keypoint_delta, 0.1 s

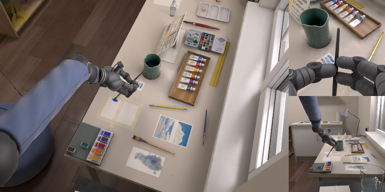R -14 985 663, 63 71 32, 45 1 -89, 0, tips 0 -12 159, 15 8 161, -15 9 161. Base. Camera 1823, 3 85 52, 100 -4 0

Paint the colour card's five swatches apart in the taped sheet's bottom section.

R494500502500499501500499501t500519483i500488493m500489496 B500500500
